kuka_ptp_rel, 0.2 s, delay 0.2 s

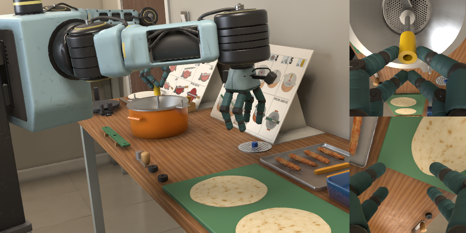R joints 96 59 -97 109 -88 86 41, 455 -238 153, 0 0 -100, -99 -16 0, 53, tips 19 -35 131, 19 35 131, -19 35 131, -19 -36 131. L joints 99 40 -106 58 -62 86 -5, 577 276 171, -9 -28 -96, 94 -33 0, 16, tips 19 16 130, 19 -16 130, -19 -5 131, -19 6 131. Torso joints 770. Base. Camera -392 -1075 490, 59 77 -25, 78 -62 -8

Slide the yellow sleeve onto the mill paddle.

R: GRIP(53.4)
L: PTP_REL {A1 -2.31, A2 -0.32, A3 -0.13, A4 -0.43, A5 -0.38, A6 -2.15, A7 -0.71}
L: GRIP(1.3)
